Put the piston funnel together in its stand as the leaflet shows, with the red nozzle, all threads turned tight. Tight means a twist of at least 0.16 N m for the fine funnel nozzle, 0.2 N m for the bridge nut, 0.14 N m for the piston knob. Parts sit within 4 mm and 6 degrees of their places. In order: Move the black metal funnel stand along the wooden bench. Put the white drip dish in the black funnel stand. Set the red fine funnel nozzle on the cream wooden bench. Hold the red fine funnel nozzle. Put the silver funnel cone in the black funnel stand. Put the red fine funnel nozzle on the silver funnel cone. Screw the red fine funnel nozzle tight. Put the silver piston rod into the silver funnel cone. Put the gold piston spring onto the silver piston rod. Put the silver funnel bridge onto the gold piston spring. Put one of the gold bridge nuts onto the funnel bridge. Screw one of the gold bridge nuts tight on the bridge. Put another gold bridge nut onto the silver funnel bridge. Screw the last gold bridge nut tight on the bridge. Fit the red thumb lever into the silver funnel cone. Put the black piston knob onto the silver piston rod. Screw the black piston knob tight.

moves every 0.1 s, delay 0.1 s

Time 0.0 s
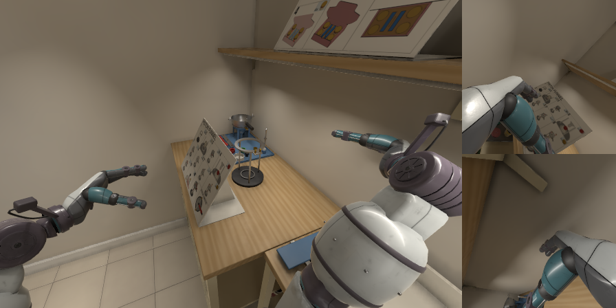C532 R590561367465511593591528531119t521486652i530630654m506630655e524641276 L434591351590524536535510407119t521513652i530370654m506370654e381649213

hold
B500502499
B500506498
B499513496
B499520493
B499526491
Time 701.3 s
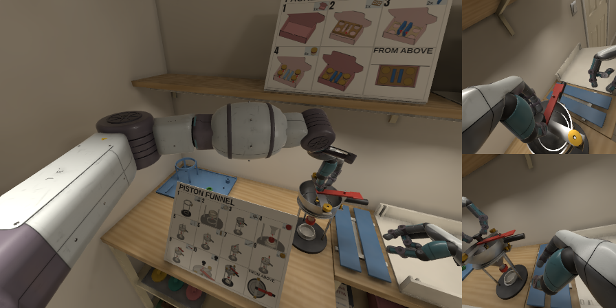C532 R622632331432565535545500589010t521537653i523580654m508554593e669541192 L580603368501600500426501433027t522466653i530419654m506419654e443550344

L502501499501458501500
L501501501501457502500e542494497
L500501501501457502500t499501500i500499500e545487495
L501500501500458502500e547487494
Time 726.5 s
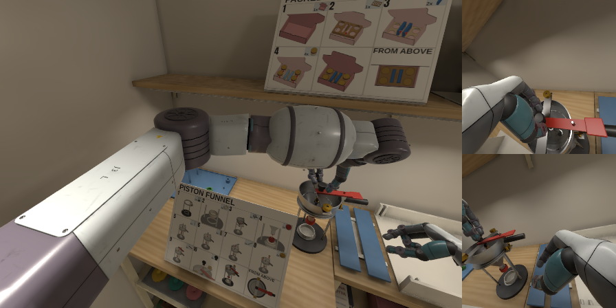C532 R622632331432565535545500589010t521537653i523580654m508554593e669541192 L580604368500600502534502406029t521467653i530418654m506418654e474548341

L500500500t500496500i500504500m500504500
Lt500496500i500505500m500504500
Lt500501500i500499500m500505500
Lt500496499i500503499m500501499
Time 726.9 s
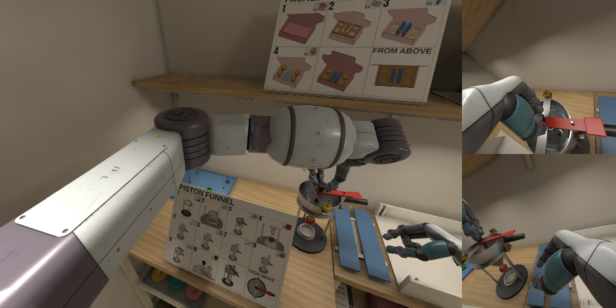C532 R622632331432565535545500589010t521537653i523580654m508554593e669541192 L580604368500600502534502406021t521463653i530422655m506422655e474548341

Lt501483495i500510497m500503498
Lt502475492i500515495m500505497
Lt502478493m500507497
Lm500508497
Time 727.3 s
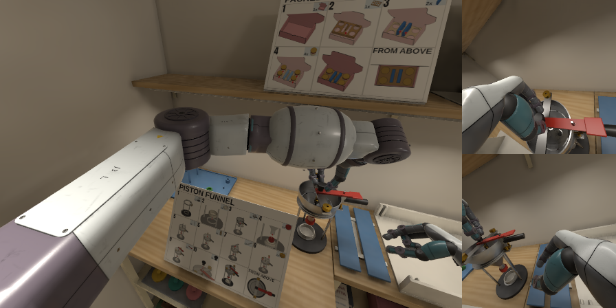C532 R622633331432565535545500589010t521537653i523580654m508554593e669541192 L580604368500600502534502406017t521461652i530424654m506423654e474548341

Lt503479493
Lt503478493i499514495
hold
Lt503477492i499515495m501508497
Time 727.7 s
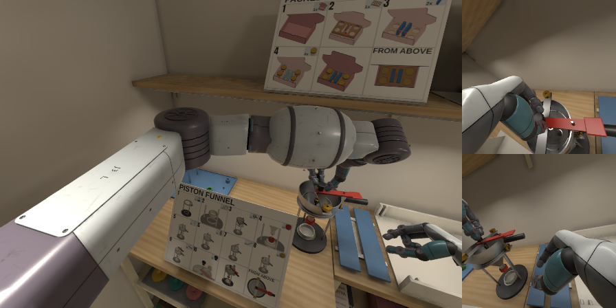C532 R622632331432565535545500589010t521537653i523580654m508554593e669541192 L580604368500600502534502406017t521461653i530424654m505423654e474548341

L500502500
L500505500500501500500t503476492i499516495
L500507499500508500500t503474491i499517494m501509497e493499502
L500508499500516500500t503471489i499519493m501510496e484498504
L499509500499524500500i499520493e474499506
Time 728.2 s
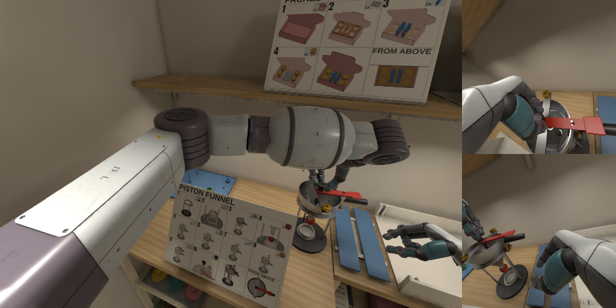C532 R622633331432565535545500589010t521537653i523580654m508554593e669541193 L580604368500600502530502405017t522461652i530424654m506423654e473548341

L499508501499529500500e469501506
L498508501499532500500t503470489e466502506
L499508500499532500500e465504505
L499508500499532499500e466506504
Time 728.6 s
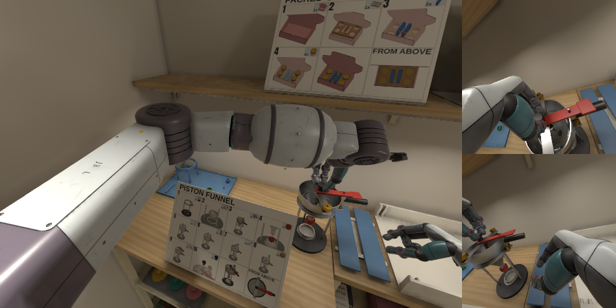C532 R622633331432565535545500589010t521537653i523580654m508554593e669541193 L580604368500600502493502400016t521460652i530424654m506423654e463546343

L499508500499532499500e467507502
L498508501499532499500e469508501
L498508501499532499500e472509501
L499508501499531499500e475510501
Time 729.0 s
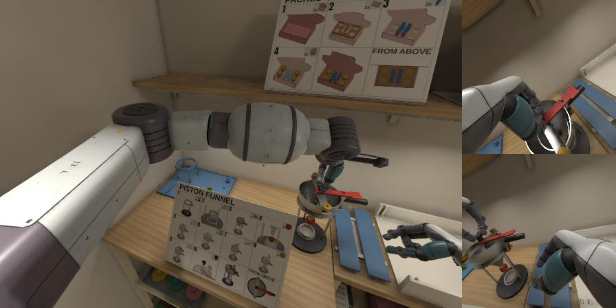C532 R622632331432565535545500589010t521537653i523580654m508554593e669541193 L580604368500600502451502413016t521460652i530424654m506423654e451546345

L499508501499531499500e479510500
L499508502499532499500
L499508502499532499500
L499508502499532499500
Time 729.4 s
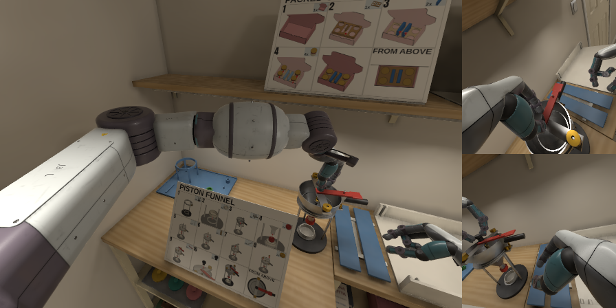C532 R622632331432565535545500589010t521537653i523580654m508554593e669541193 L580604368501600502418502443016t521460652i530424654m506423654e442549345

L500508502499531500500
L500508502499528500500
L500508502499524500500
L501508502499515500500e504510500
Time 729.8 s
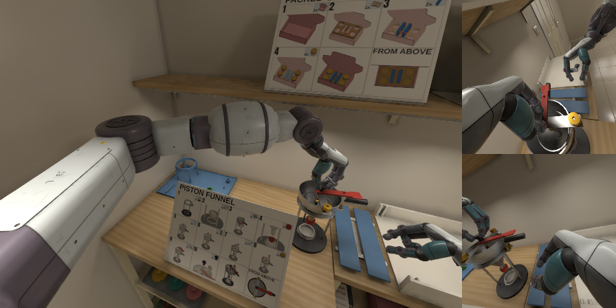C532 R622632331432565535545500589010t521537653i523580654m508554593e669541193 L580604368502600501402502482016t521460653i530424654m506423654e441554344

hold
hold
hold
L501505501t502483495i500511496m500505498
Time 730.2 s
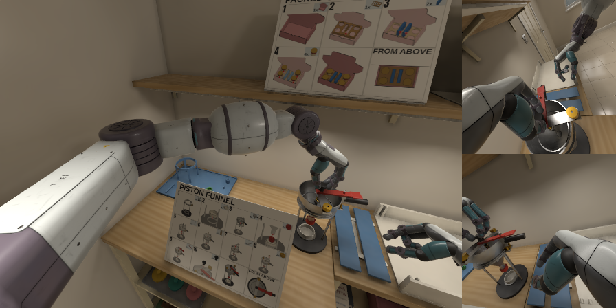C532 R622632331432565535545500589010t521537653i523580654m508554593e669541193 L580604368502600500400502494016t522461653i530424654m506423654e442556344

L501502501t500498500i500501500m500501500
L501501501t500501500i500499500m500499500
L501499501500498500500
L500499501500487500500t500500499i500499500m500499500
L500499500500475500500i500499500m500498500
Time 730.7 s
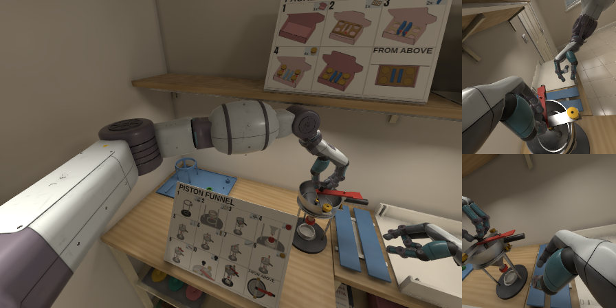C532 R622632331432565535545500589010t521537653i523580654m508554593e669541192 L579604367501600500400501494021t522464653i530423654m506422654e442555344

L500500500500466500500t500502500i500496500m500496500e496487500
L501501500500463500500t499503500m500497500
L501502500500461500500
L502500500501459501500t500501500i500498500m500499500
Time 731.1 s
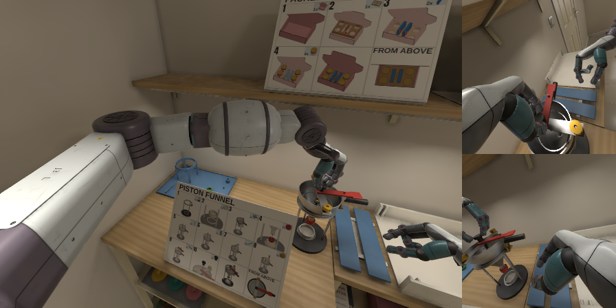C532 R622632331432565535545500589010t521537653i523580654m508554593e669541192 L579604367501600500412501453026t522465653i530420655m506419654e441550344

L502501499501457501500
L502501499501454502500m500499500e537490499
L501501500501452502500
L501501501501451502500e550493495
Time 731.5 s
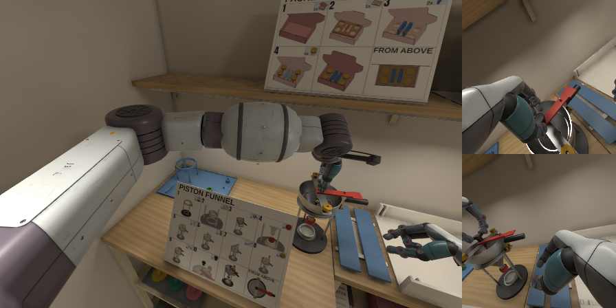C532 R622632331432565535545500589010t521537653i523580654m508554593e669541192 L580603367502600500454501411028t522466653i530418655m506418654e450547344

L501503500500453502500
L501501501500458502500
L500501500500467503500e539502493
L499501500500481503500
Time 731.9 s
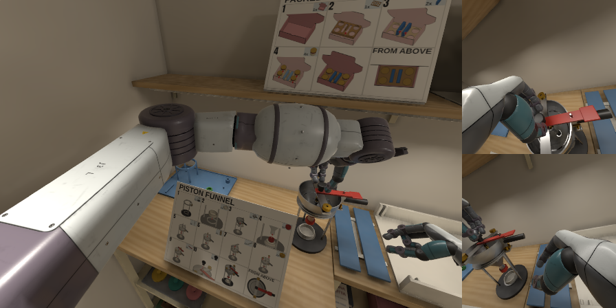C532 R622632331432565535545500589010t521537653i523580654m508554593e669541192 L580604368502600501518501402028t522466653i530418655m506418654e468547342

hold
L499501499
hold
hold
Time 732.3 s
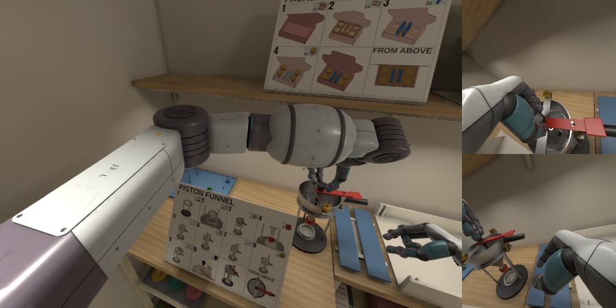C532 R622632331432565535545500589010t521537653i523580654m508554593e669541192 L580604368500600501534501406028t522466653i530418655m506418654e474546341

hold
Lt500497500i500504500m500503500
Lt500496500i500505500m500504500
Li500505500
